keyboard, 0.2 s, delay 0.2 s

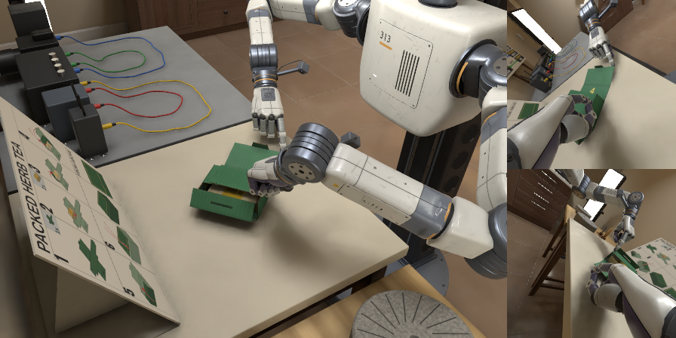R 56 665 930, 2 97 -25, 8 -25 -96, 0, tips 33 78 94, 28 110 121, 5 40 64, -10 37 59, -22 38 55. L 49 604 643, 0 100 0, 51 0 -86, 0, tips 33 -79 95, 29 -109 122, 6 -40 64, -10 -38 59, -22 -37 54. Base. Camera 1462, 0 63 78, 100 -1 0

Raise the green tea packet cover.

R> a2 r14 s6 L> f1
